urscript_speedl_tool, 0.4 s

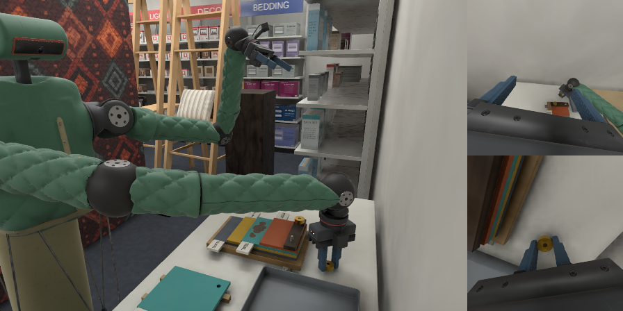R 243 514 672, -1 100 0, 95 0 32, 29. L 159 18 1066, 70 47 -54, -56 -9 -82, 110. Camera 530, 0 30 95, 100 1 0

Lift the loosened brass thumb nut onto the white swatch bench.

speedl(in_tool([-0.001, -0.001, 0.000, 0.00, 0.00, 0.00]), a=5) # right
rq_move(149) # right
speedl(in_tool([0.000, 0.001, 0.000, 0.00, 0.00, 0.00]), a=5) # left
rq_move(0) # left
